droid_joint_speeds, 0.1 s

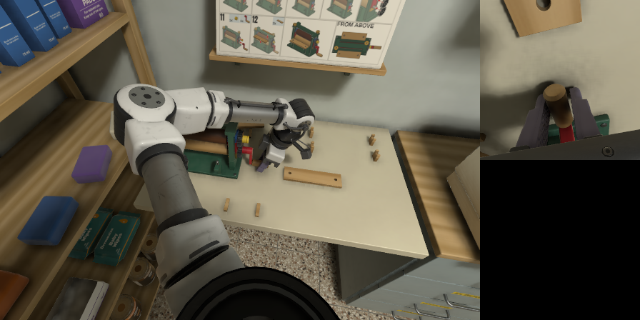R joints -44 100 108 105 -85 -87 -150, 727 34 20, 0 35 -94, -100 0 0, 25. Torso joints 678. Base. Head 10 50. Camera 246 14 605, 64 12 -76, 18 -98 0

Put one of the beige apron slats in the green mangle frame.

[0.05, 0.22, -0.09, 0.05, -0.25, 0.00, -0.03, 0.47, -0.007, 0.000, 0.000, 0.00, 0.00, 0.00]
